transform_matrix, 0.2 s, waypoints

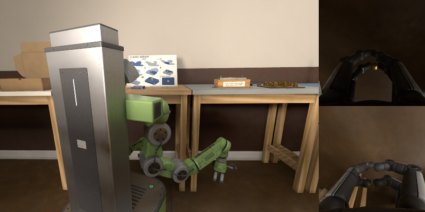R 364 -497 234, 0 0 -100, -99 14 0, 0, tips 1 0 147, 18 11 109, -18 11 109, -18 -11 108. L 563 168 47, 0 0 -100, -84 -55 0, 0, tips 18 4 146, 18 -8 146, -18 -7 146, -18 22 146. Base. Camera -546 -490 909, 89 39 -21, 40 -92 -1
right matrix: -0.136 -0.991 -0.001 0.364 -0.991 0.136 0.000 -0.497 0.000 0.001 -1.000 0.234; gripper: 0.000; thumb: 0.001 0.000 0.147; index: 0.018 0.011 0.109; middle: -0.018 0.011 0.109; ring: -0.018 -0.011 0.108
left matrix: 0.545 -0.838 0.004 0.563 -0.838 -0.545 -0.001 0.168 0.003 -0.003 -1.000 0.047; gripper: 0.000; thumb: 0.018 0.004 0.146; index: 0.018 -0.008 0.146; middle: -0.018 -0.007 0.146; ring: -0.018 0.022 0.146
base: 0.000 0.000 0.000

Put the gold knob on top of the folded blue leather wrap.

right middle: -0.018 0.010 0.109; ring: -0.018 -0.011 0.109
left matrix: 0.546 -0.838 0.001 0.563 -0.838 -0.546 -0.001 0.167 0.001 0.000 -1.000 0.055; thumb: 0.018 -0.002 0.144; index: 0.018 0.000 0.142; middle: -0.018 0.000 0.143; ring: -0.018 0.014 0.144
